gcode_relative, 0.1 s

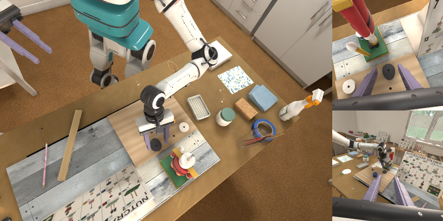R 428 44 337, 6 91 -40, 100 -6 0, 40. L 445 476 75, 24 25 -94, 73 -68 0, 66. Base. Camera 635 518 801, -43 -9 -90, -43 90 11

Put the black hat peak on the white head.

T2 G91 G1 X0.0 Y0.0 Z-5.1
